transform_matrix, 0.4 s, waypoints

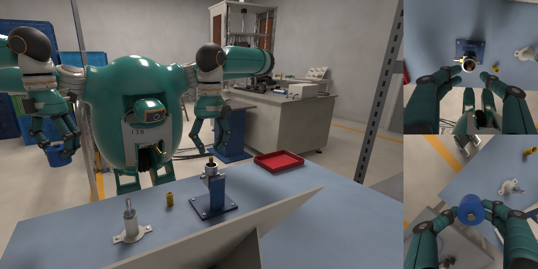R 354 -273 222, -1 0 -100, 65 76 0, 39, tips 0 -29 145, 12 27 146, -12 28 146. L 457 94 192, 0 0 -100, -1 -100 0, 33, tips 0 25 146, 12 -25 147, -12 -25 147. Base. Camera 940 -181 424, -84 43 -33, 46 89 -1
right matrix: -0.761 0.649 -0.006 0.354 0.649 0.761 0.001 -0.273 0.005 -0.003 -1.000 0.222; gripper: 0.039; thumb: 0.000 -0.029 0.145; index: 0.012 0.027 0.146; middle: -0.012 0.028 0.146
left matrix: 1.000 -0.009 -0.003 0.457 -0.009 -1.000 -0.001 0.094 -0.003 0.001 -1.000 0.192; gripper: 0.033; thumb: 0.000 0.025 0.146; index: 0.012 -0.025 0.147; middle: -0.012 -0.025 0.147
base: 0.000 0.000 0.000

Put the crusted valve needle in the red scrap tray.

right matrix: -0.761 0.649 -0.005 0.355 0.649 0.761 0.000 -0.272 0.004 -0.003 -1.000 0.222; gripper: 0.024; thumb: 0.000 -0.006 0.137; index: 0.012 0.010 0.142; middle: -0.012 0.011 0.141
left matrix: 1.000 0.001 0.000 0.457 0.001 -1.000 0.000 0.094 0.000 0.000 -1.000 0.180; gripper: 0.021; thumb: 0.000 0.019 0.146; index: 0.012 -0.020 0.147; middle: -0.012 -0.019 0.147
